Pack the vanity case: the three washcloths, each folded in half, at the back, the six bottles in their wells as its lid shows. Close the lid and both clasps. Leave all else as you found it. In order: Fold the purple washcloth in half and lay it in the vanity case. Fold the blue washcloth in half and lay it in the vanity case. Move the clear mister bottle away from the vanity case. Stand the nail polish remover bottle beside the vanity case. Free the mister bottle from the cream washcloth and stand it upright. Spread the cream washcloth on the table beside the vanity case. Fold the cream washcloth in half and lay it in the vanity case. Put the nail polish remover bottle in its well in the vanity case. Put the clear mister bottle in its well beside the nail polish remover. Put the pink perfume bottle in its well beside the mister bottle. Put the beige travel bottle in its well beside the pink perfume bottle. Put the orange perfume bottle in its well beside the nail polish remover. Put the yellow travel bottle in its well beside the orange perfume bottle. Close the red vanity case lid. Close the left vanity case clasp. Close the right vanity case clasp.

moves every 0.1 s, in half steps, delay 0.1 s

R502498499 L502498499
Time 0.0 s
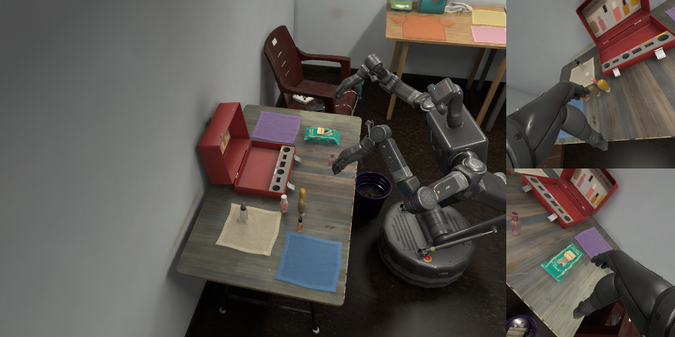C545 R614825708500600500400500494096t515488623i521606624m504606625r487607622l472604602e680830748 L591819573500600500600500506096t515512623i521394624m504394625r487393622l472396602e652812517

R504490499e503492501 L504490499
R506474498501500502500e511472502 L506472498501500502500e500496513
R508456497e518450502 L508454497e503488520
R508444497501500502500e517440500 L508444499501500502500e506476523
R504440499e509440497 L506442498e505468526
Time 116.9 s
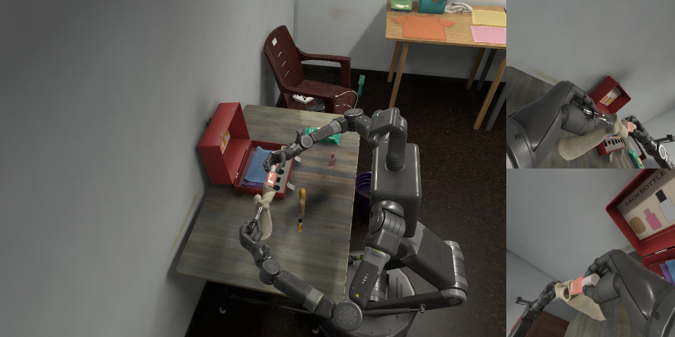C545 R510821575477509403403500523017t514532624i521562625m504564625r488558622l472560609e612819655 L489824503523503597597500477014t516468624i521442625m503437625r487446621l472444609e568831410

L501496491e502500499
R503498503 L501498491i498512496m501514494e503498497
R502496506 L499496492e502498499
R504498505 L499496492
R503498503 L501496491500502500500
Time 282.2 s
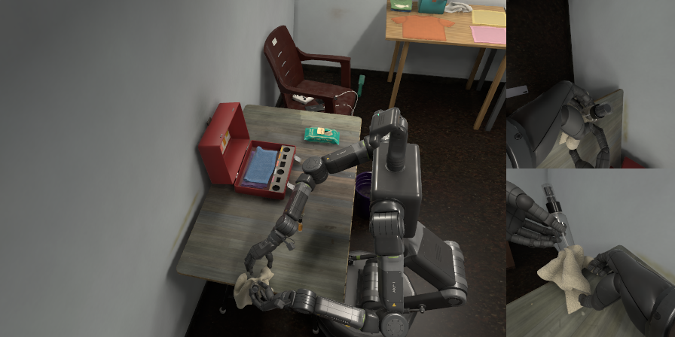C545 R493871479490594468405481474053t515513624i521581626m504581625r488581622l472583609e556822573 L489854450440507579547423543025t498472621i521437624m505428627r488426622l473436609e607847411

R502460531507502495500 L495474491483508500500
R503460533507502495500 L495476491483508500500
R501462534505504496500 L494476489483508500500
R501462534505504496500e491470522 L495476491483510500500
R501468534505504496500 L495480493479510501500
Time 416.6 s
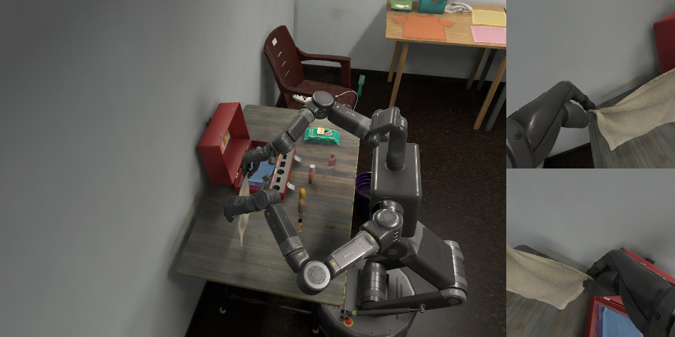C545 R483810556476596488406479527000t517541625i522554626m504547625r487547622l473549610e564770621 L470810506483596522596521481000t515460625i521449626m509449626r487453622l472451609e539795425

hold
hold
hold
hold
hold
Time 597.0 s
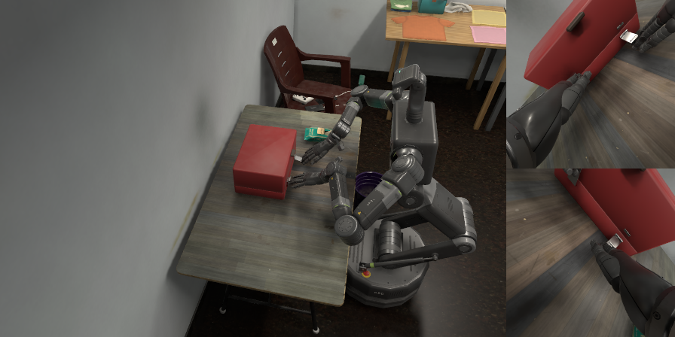C545 R576878642512599500401512497029t555604574i526643597m505651604r482645598l460623585e632826713 L556869587497600501588503452030t556396575i527356597m504348604r482355597l461379588e582827495

R504486499m498506494 Lm499495491
R504486499 Lm499495491
R502486499m498506493 Lm499495491
R502486499 L500498500m499495490
R500486500
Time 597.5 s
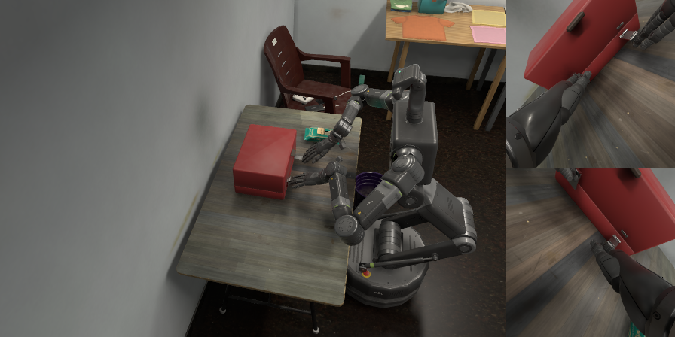C545 R577876642512599500401512497029t555604574i526643597m505652604r482645598l460623585e632825713 L556869587497600501588503452030t556396575i527356597m504347603r482355597l461379588e582827495

R500488500 Lm499496492
R498488501m498506492 Lm499494492
R502490499m499505493 Lm499491487
Rm500503496 Lm499494493
hold
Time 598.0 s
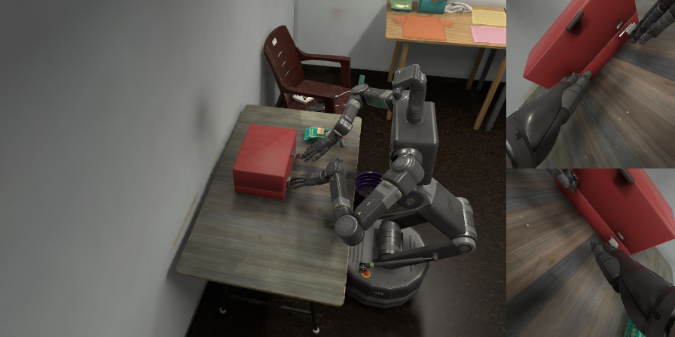C545 R577873642512599500401512497033t555604574i526643597m503659595r482645598l460623585e632824714 L556870586497600501588503452030t556396575i527356597m504347599r482355597l461379588e582828495

Rm500499501 Lm499495495
Rm501498503
R498498501m501496505 Lm499495495
R494496502m501495506
R494492500499500503500m500497504 Lm499496495
R496490499499500504500 Lm499495494
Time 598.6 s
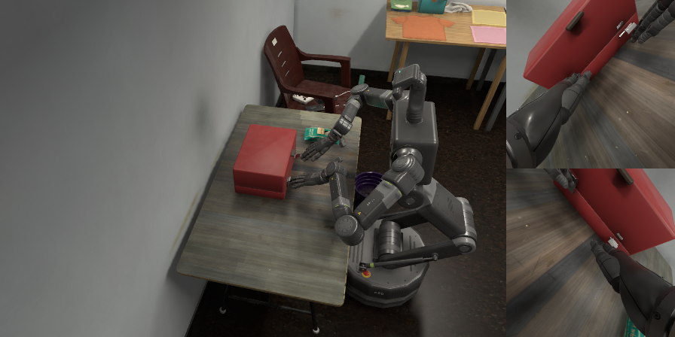C545 R576873642511599500401511497030t555604574i526643597m504654601r482645598l460623585e632824714 L556870586497600501588503452030t556396575i527356597m504346601r482355597l461379588e582828495

R496492501
R497492503501500504500m500499501
R496492501m500498501 Lm499497496l500501501
R496492501499500504500 Lm499496496l499498497
R496492501m500502497
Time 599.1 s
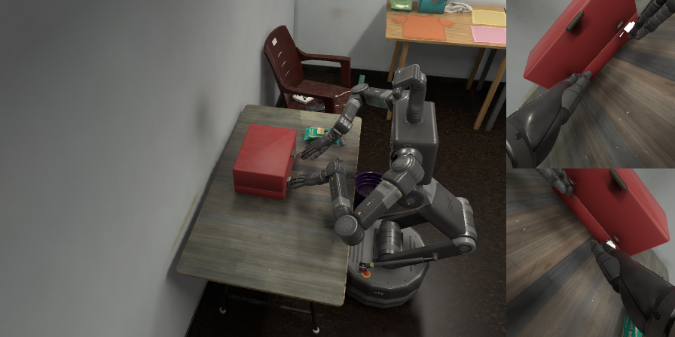C545 R575871642508600500400508497028t555604574i526643597m504651604r482645598l460623585e632823714 L556869587497600501588503452030t556396575i527356597m504347601r482355597l461380589e582828495

R496494501499500504500
R496494501m500503497 Lm499495493
R496494501
R494492502501500504500 Lm499495494
R492494501499500504500 Lm499496495
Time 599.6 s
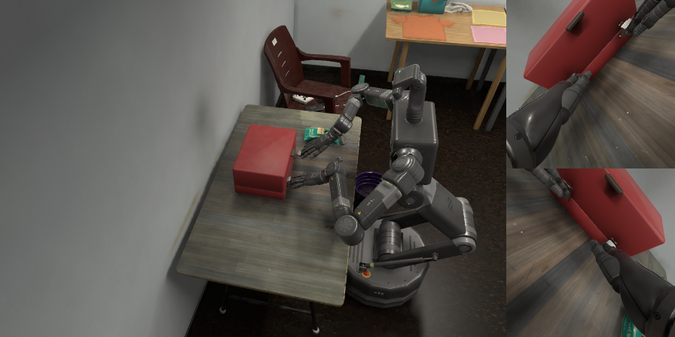C545 R574870643505600500400505497030t555604574i526643597m504654601r482645598l460623585e632823714 L556869587497600501588503452030t556396575i527356597m504347603r482355597l460379588e582828495

R494494500499500504500 Lm499495493
R492494503 Ll500498497
R492496503499500504500 Lm499495492
R494498502
R496500501501500504500m500500501 Lm499496493
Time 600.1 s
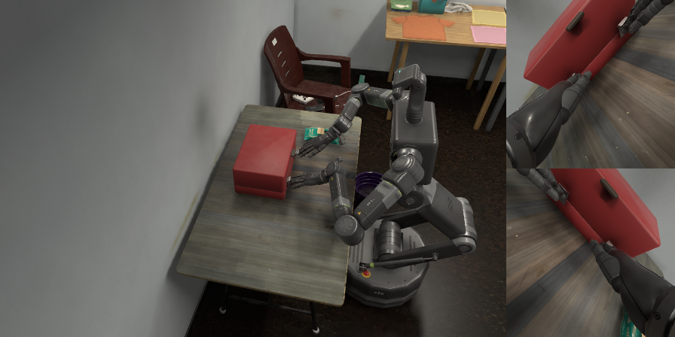C545 R571869643502600500400502497030t555604574i526643597m504654601r482645598l460623585e632823714 L556869587497600501588503452030t556396575i527356597m504347603r482355597l461380588e582828495

R494500502501500504500 Lm499495492
R494502500m500499501 Lm499495491
R494502502499500503500 Lm499495491
R496502501499500504500 Lm499495491
R498500501m500499500 Lm499494489
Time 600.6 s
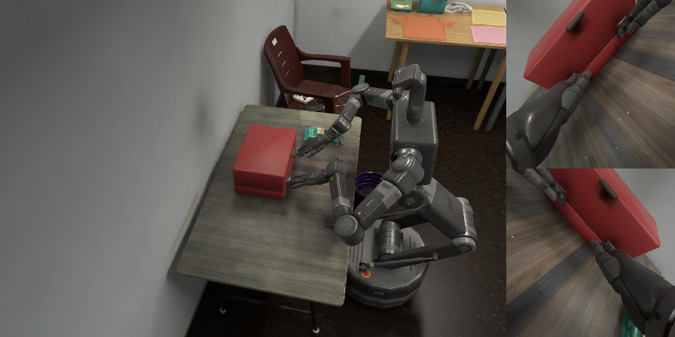C545 R569870644499600500400499497028t555604574i526643597m504651606r482645598l460623585e633824715 L556869587497600501588503452030t556396575i527356597m504347603r482355597l461380588e582828495

Rm500499500 Lm499493488
R500498500m500504495 Lm499492485
Lm499495490
Lm499494490
Lm499494492
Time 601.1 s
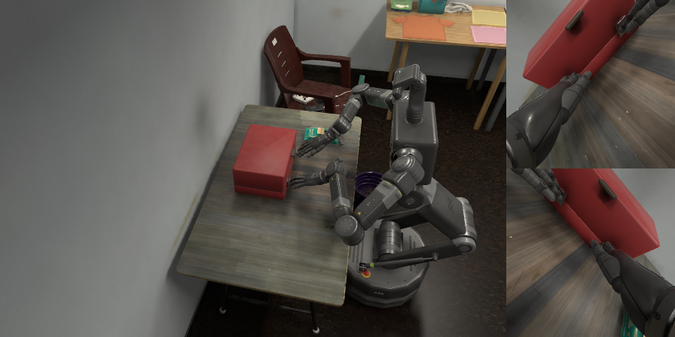C545 R569870644498600500400498497028t555604574i526643597m504650606r482645598l460623585e633824714 L556870586498600501588503452029t556396575i527356597m504348599r482355597l461380588e582828495

R504500499m500503496 L498496501
R508504497m500499500 L502498499m499493493
R512506498 L506500500
R516504497m500504495 L510500499500500500500
R520500495 L516498497
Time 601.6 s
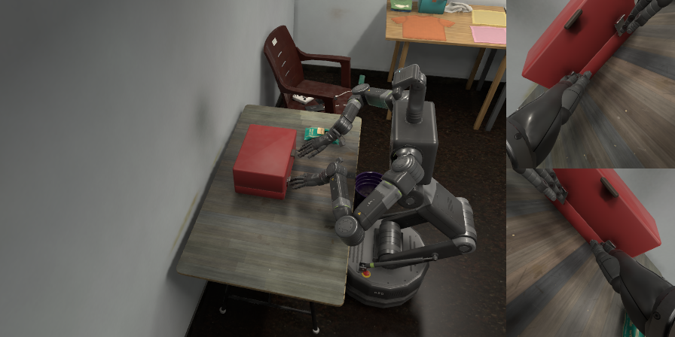C545 R571871643498600500400498497027t555604574i526643597m504648609r482645598l460623585e634824715 L557870586498600501588502452032t556396575i527356597m504343595r482355597l461379588e582828495

R524498496499500498500e503494503 L521496493499500498500m499497497
R527494499501500496500 L525494487499500496500m500499501
R528490503500500494500m500499500 L526492483496500495500m501502505
R529484509499500492500m500503496 L522486478496500495500m501504506
R525476517501500491500 L517476475495500493500m501506508
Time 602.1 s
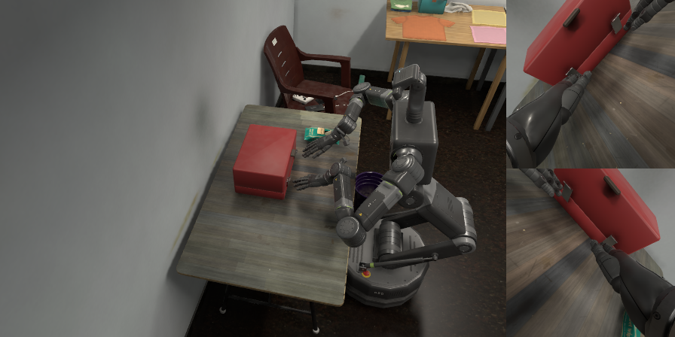C545 R577870643502600500400502497027t555604574i526643597m504648608r482645598l460623585e635823716 L562869583501600499588499452033t556396575i527356597m504342595r482355597l461379588e583828493

R523464524501500491500 L510464469495500491500
R523454530501500491500 L506454462495500491500
R523448535501500489500 L505448458495500491500
R523448535499500490500 L505448458495500491500
R520448533499502490500 L503448461497498491500
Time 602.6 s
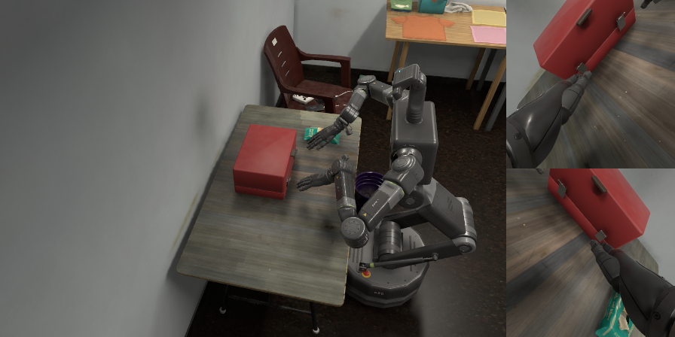C545 R584859651510599500401510497028t555604574i526643597m504650606r482645598l460623585e640815721 L565859574508600495588491453030t556396575i527356597m505347602r482355597l461379588e584820486

R519450529501504491500 L503450465497498491500
R516452528501504491500 L502452468495498493500
R514452529501502491500 L502454468495496493500
R514454527499502492500 L500454468495496493500e507464483
R513456525499504492500 L500456470495496493500
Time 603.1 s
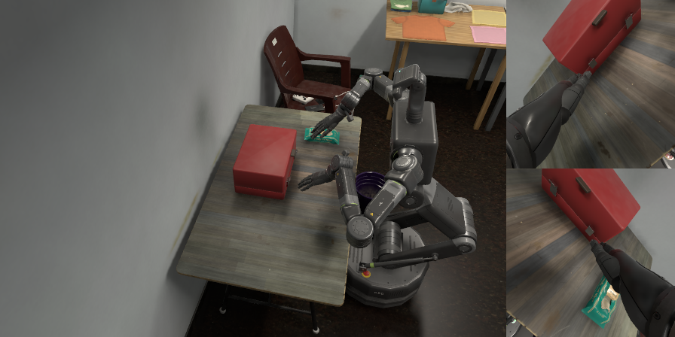C545 R589845659519598500402519500028t555604574i526643597m504650606r482645598l460623585e647805726 L565845564516598492588482456030t556396575i527356597m505347602r482355597l461379588e587809479

R512460523500504494500 L500458475495498493500
R509464520500502494500 L499464479498498494500
R507468519501502496500 L498468482499498496500
R505472515501502496500 L499474484499498496500
R505482509 L501482489
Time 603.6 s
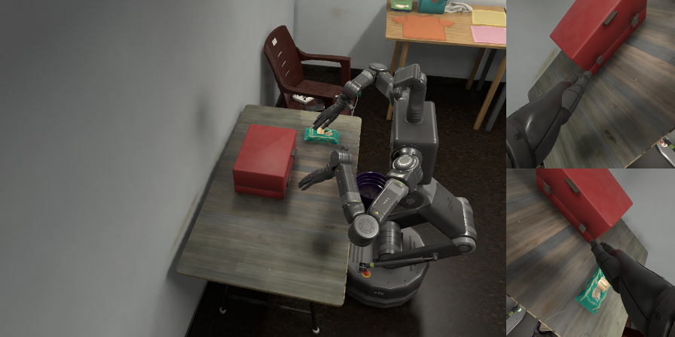C545 R591836665523597499403523503028t555604574i526643597m504650606r482645598l460623585e650800727 L565836558521597490588477458030t556396575i527356597m505347602r482355597l461379588e589803476

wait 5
R500500500
hold
R500498500
hold
Rm500499500
Rm500503496
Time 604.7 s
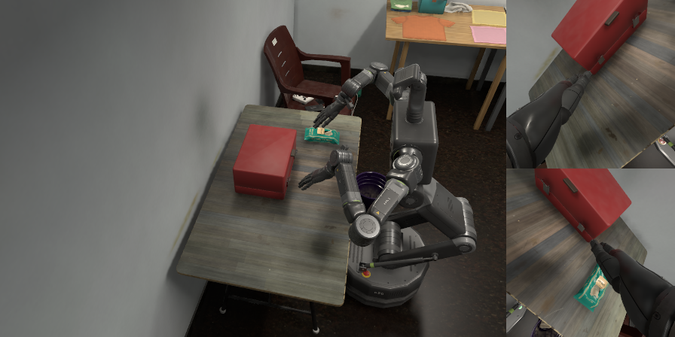C545 R591836665524597499403524503028t555604574i526643597m504650606r482645598l460623585e650800727 L565835558521597490588477458030t556396575i527356597m505347602r482355597l461379588e589803476

hold
hold
hold
hold
hold
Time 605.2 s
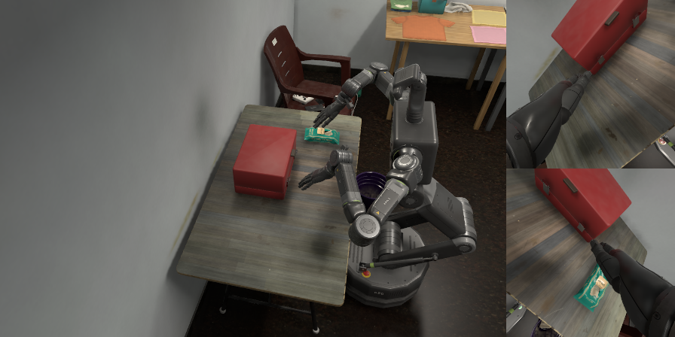C545 R591836665524597499403524503028t555604574i526643597m504650607r482645598l460623585e650800727 L565835558521597490588477458030t556396575i527356597m505347602r482355597l461379588e589803476

hold
hold
hold
hold
hold
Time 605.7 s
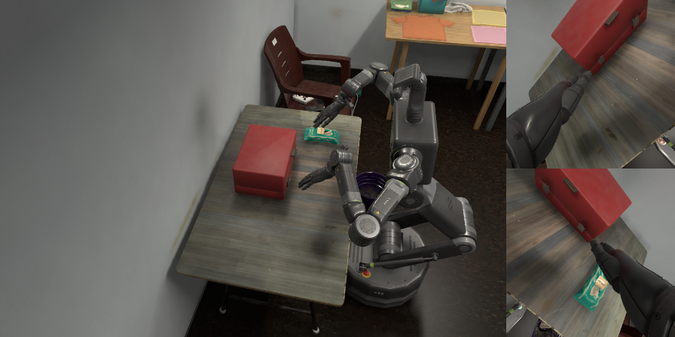C545 R591836665524597499403524503028t555604574i526643597m504650606r482645598l460623585e650800727 L565835558521597490588477458030t556396575i527356597m505347602r482355597l461379588e589803476

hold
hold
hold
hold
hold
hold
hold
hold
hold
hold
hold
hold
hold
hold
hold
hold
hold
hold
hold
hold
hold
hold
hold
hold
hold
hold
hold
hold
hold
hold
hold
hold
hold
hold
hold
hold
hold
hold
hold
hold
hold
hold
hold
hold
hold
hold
Rm500499500
Rm500503496
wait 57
Rm500499500
Rm500503496
hold
hold
hold
hold
hold
hold
hold
hold
hold
hold
hold
hold
hold
hold
hold
hold
hold
hold
hold
hold
hold
hold
hold
hold
hold
hold
hold
hold
hold
hold
hold
hold
done
